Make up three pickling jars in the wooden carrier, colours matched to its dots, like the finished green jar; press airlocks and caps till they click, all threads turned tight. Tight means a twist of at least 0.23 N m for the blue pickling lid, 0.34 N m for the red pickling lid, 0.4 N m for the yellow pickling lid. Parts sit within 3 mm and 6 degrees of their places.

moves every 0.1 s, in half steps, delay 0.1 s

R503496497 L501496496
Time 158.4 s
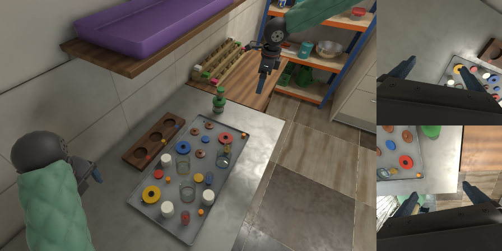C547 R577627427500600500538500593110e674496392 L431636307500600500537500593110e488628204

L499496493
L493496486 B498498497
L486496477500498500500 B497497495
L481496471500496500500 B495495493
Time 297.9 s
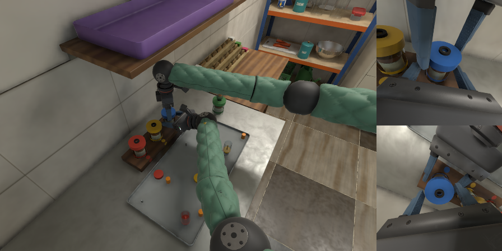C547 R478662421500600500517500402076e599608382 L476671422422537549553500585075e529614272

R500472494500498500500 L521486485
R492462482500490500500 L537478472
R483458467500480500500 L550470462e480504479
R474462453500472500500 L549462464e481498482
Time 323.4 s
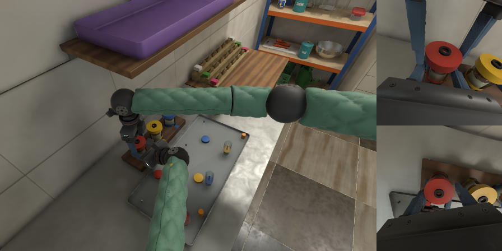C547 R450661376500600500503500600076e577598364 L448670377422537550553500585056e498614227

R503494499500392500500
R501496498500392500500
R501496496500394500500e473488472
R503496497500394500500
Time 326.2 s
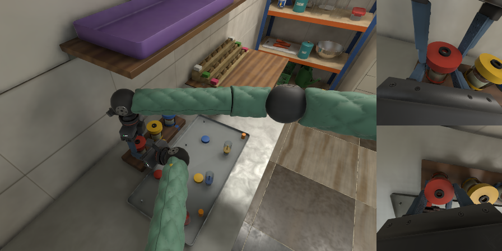C547 R450662376500600500527500596066e578599364 L448670377422537550554499584056e498614227

R503496497501606498500
R504496495501606498500
R504496495500608500500e470500467
R503496497498608499500
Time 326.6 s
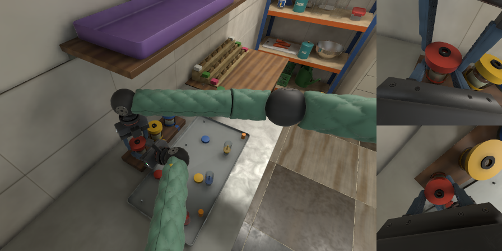C547 R450662376500600500588500548066e577602363 L448670377422537550554499584056e498614227

R503496497499606497500
R504496495501606498500e468498466
R502496494501608498500
R501496496498610499500
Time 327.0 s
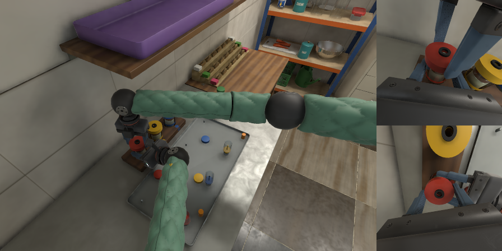C547 R450662376499600500596501471066e578603362 L448670377422537550553499584056e498614227

R501496496498608499500
R501496496498610499500e471496465
R502496494498600499500
R501494496498566499500
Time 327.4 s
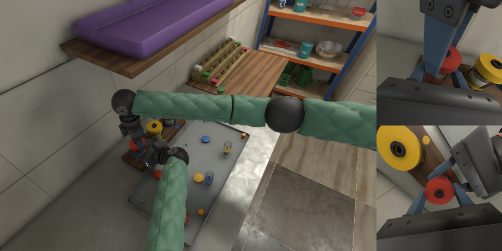C547 R450662376499600500546500411066e578606361 L448670377422538551554499584056e497614227

R501496496499528497500
hold
hold
R503496497500504500511 L501498496500496500519
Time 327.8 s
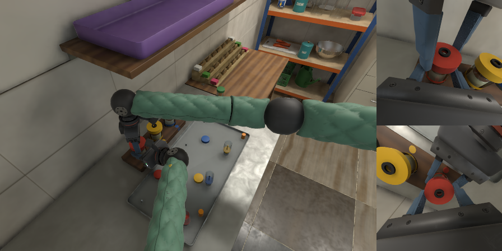C547 R450662376500600500520500402065e577607360 L448670377423537551555499583056e497614226

hold
hold
L501496498
R501494498499494502500 L501494496
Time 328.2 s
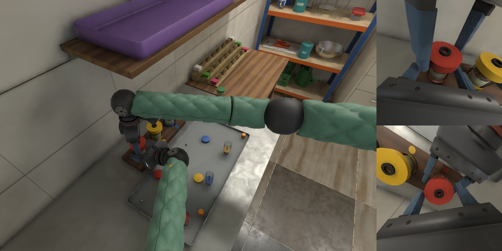C547 R450662376500600500518500402076e577607360 L448671377422538551554499584075e497614227

R501494498499456502500 L510490491
R503496497500416500500 L523486486
R503496497500398500500e473472481 L540478475e497502490
R503496497500392500500 L554470463e491498479
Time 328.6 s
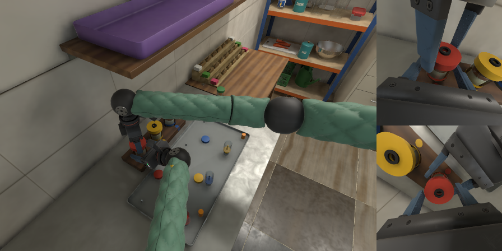C547 R450662376500600500548500412076e577606360 L450670375422538550554499584075e497614225

R503494499500394500500 L559460461e488494476
R503496499500394500500 L555458464
R503496499500392500500 L540462475
R503498497500392500500 L521472485
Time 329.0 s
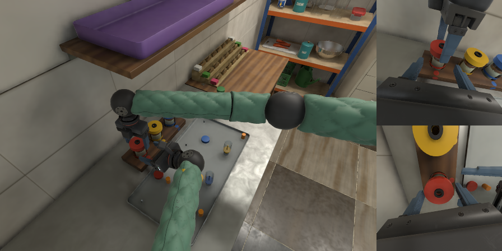C547 R450662376500600500596500473076e577603362 L462662368422537550554499584075e493612217

R503498499498392499500 L510484496
R502496501498392499500e473476476 L504492500
R503496499500394500500
R503494499499400502500
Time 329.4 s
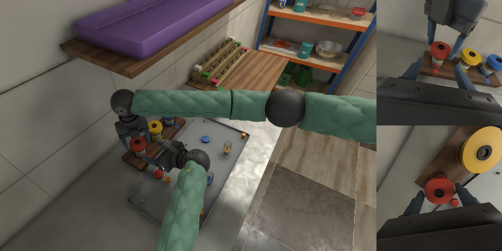C547 R450662375501600500586500550076e577601363 L465659366422538550554499584075e492612216

R503494497500436500500
R503496497500478500500
hold
hold
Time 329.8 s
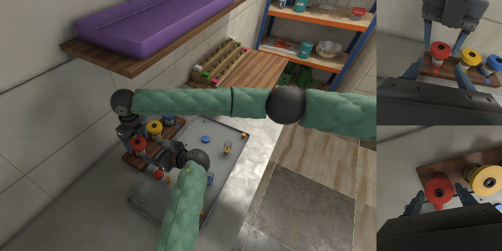C547 R450662376500600500553500585076e577600364 L464659366422538550554499584075e492612216

hold
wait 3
L502498501
hold
L503496499
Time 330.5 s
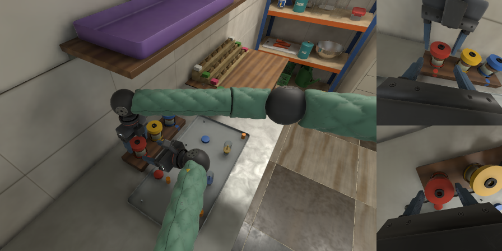C547 R450662376500600500554500584076e577600364 L464659367422538550554499584075e492612216

hold
L503496499e499484519
Le491452529
Le487432533
Le489428539
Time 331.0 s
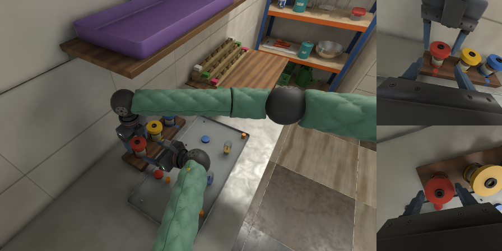C547 R450662376500600500554500584076e577600364 L465659367422537550554499584075e491607217

Le493428540
Le496428542
Le501430546
Le506430550
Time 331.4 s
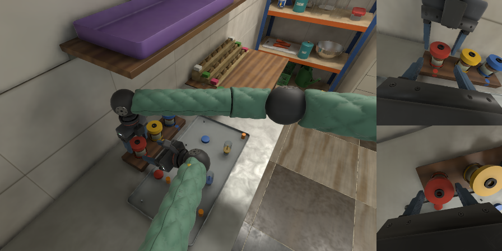C547 R450662376500600500554500584076e577600364 L465659367422537550554499584075e488590223

Le510432551
Le514434555
L503498499e519436555
Le524440559
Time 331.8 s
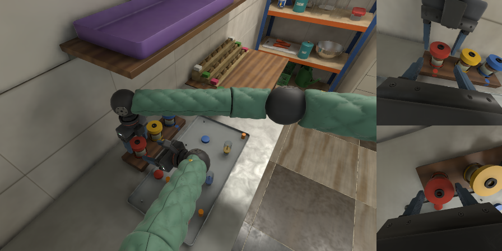C547 R450662376500600500554500584076e577600364 L465659367422537550554499584075e488573232

Le526444558
Le532446560
Le536450562
Le538456561
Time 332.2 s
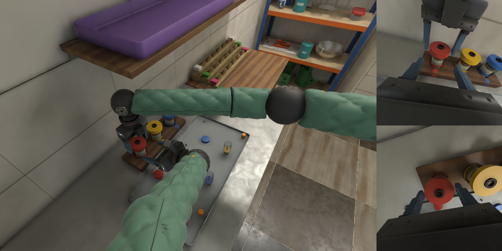C547 R450662376500600500554500584076e577600364 L465659367422537550554499584075e493556242

Le544456563
Le547462564
Le548470562
L501496496
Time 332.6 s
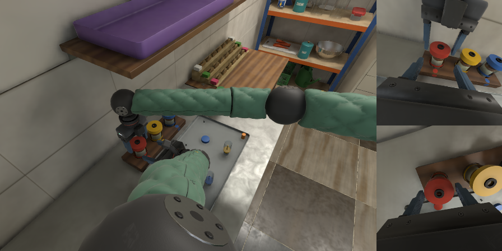C547 R450662376500600500554500584076e577600364 L465659367422537550554499584075e502543254

hold
hold
L500498496
hold
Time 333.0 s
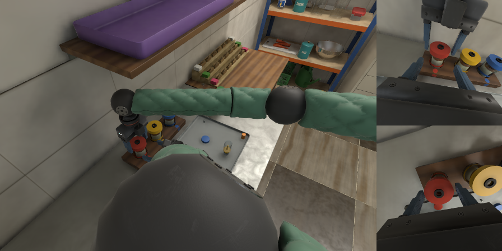C547 R450662376500600500554500584076e577600363 L465659367422537550554499584075e505539258

L503496497
L507488492e493522497
L515478484e477524476
L525462471e455528441
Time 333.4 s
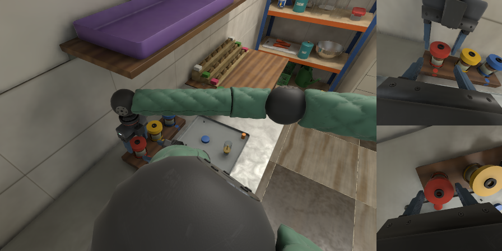C547 R450662376500600500554500584076e577600364 L465659366422537550554500584075e504539257

L536444458499500497500e440530413
L543428451e438532402
L550418445e442532397
L555416442498502499500e450534400
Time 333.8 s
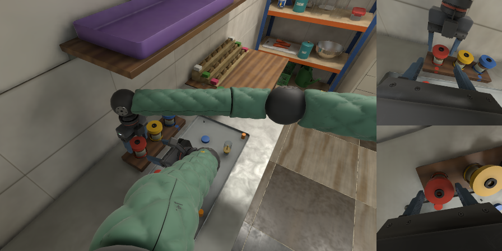C547 R450662376500600500554500584076e577600364 L472648359422539550554500584075e493541240

R503494499 L555418444499502497500e467510422
R505484498 L554416446e483476446
R508472497500500500497 L555418449500500500500e494454461
R529462488 L558418446498500499500e496454462
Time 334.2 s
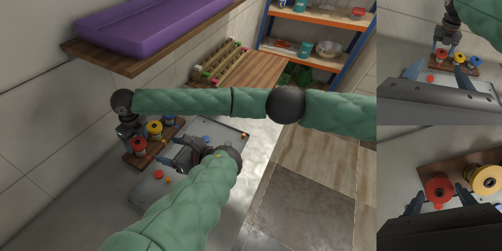C547 R450661376500600500554500584076e577599364 L484631347423540550554499584075e486539221

R555456475 L556418445499502497500e499454461
R581460464500500500496 L556416447499502497500e502448462
R595472456500500500492e567524553 L556418447e504450463
R602482455e571528550 L556418447499500497500e506452464
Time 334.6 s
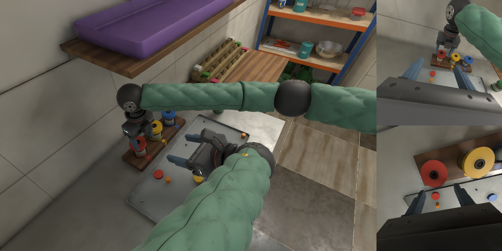C547 R460653371500600501554499584069e588601375 L495614336425542551555499583075e486526212

R603490453498500499496e567530542 L554418446497500497500e507452462
R602496450e566532535 L555420444e509452461
R604500451498500499496e567530531 L555418444499500497500e510452459
R604502451e564528528 L555418444499500497500e512452460
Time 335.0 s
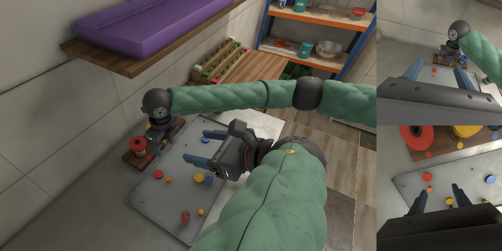C547 R482651361500600501554499584061e606607387 L507596324426544550556499583075e488514202

R606508452499500497496 L555416444499500497500e513452456
R601512452 L555420444e513454456
R601516452499500497497 L555420444499500497500e517454457
R593522456 L549424448e517456457
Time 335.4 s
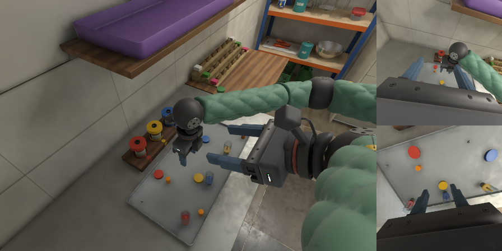C547 R503653352500600501553499585053e622612394 L519580313427545551556499583075e492502193

R580526463 L544432455499500497500e516464461
R551528475 L533450466e511478472
R525526486 L520468476498500499500e506488481
R507516494 L506486490
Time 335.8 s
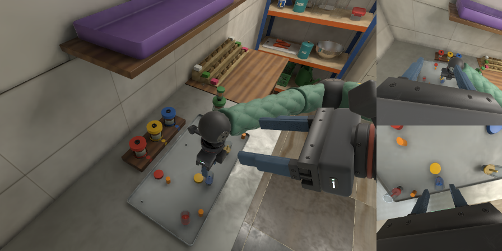C547 R520658344500600500553500585050e634617397 L528565303428547551557498582075e496493184

hold
hold
hold
L504496495
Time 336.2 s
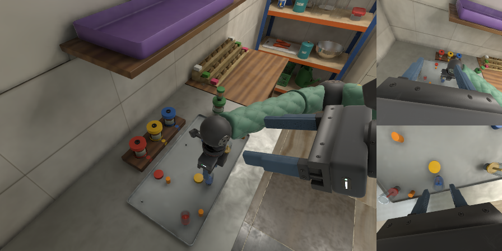C547 R520661344501600500553500585050e634618396 L529564303428547550557499582075e497491183

hold
L504496495
L502498494
hold
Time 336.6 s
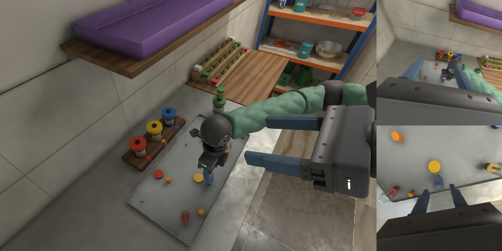C547 R521661344501600500553500584050e634618397 L529564302428547550556499583075e497491183

hold
L501496496
hold
hold
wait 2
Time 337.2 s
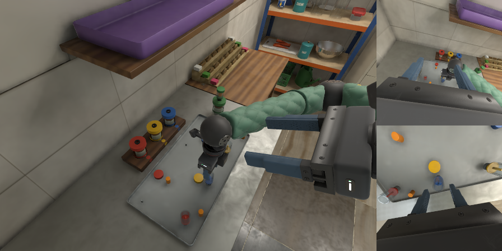C547 R521661344501600500553500585050e634618397 L529564302428547550556499583075e497491183

L501498496
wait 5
R499498497
hold
hold
R501496496
hold
hold
hold
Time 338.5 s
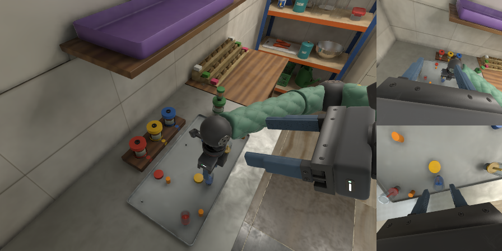C547 R520661344501600500553500585050e634618396 L529564302428547550556499583075e497491183

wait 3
R499506497499500502500
R499518497
R499530497
R500536496
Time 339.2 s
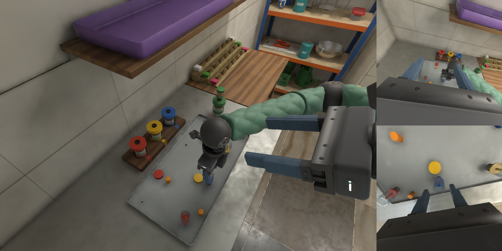C547 R520664344500600500554500584050e635619396 L529564302428547550556499583075e497491183

R501532496
R501522496
R501512498
hold
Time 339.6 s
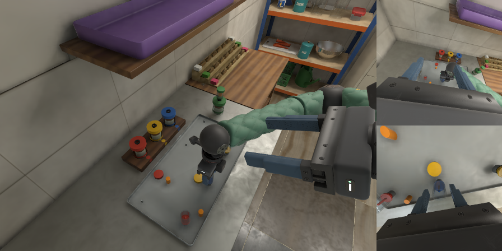C547 R520671344500600500553500585050e635622395 L529564302428547550556499583075e497491183

hold
R501496496502500501474
hold
hold
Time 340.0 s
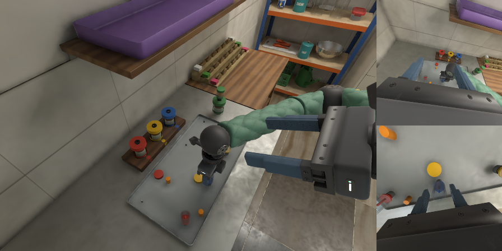C547 R520671344500600500553500585050e636622395 L529564302428547550556499583075e497491183

hold
hold
hold
R501496498500500500493
R501496498500500500504
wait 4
R501484498500500500490
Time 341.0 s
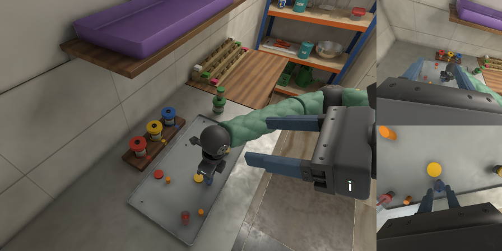C547 R520671344500600500553500585031e636622395 L529564302428547550556499583075e497491183

R499470497
R497458501
R494452509
R483450532
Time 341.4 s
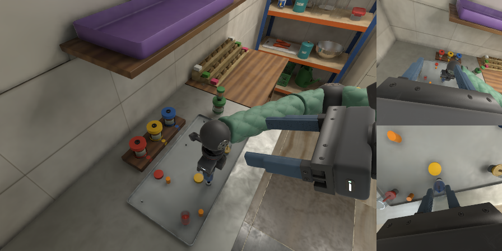C547 R520665344500600500553500585031e635620396 L529564302428547550556499583075e497491183

R469452556
R459456576e474466507
R454462583e471466503
R452464588e468470500
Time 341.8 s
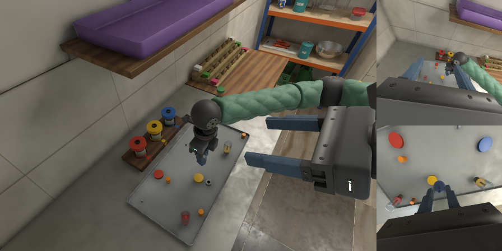C547 R512655358500600500553500585031e632614398 L529564302428547550556499583075e497491183

R451468590e465472497
R449470589e459472494
R449472589
R448472591
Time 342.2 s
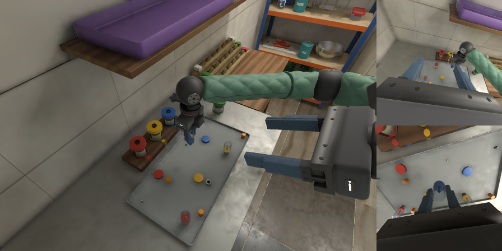C547 R501649378500600499553500585031e627607398 L529564302427547550556499583075e497491183

R450474592
R450476592
R450480592
R448480591e428464471
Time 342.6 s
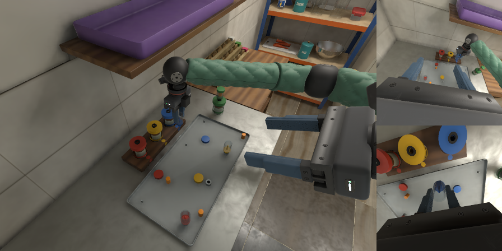C547 R490645398500600499553501585031e618601396 L529564302427547550556499583075e497491183

R452484588e423462467
R456488577e423468461
R465494561e428476458
R478500539e443484464
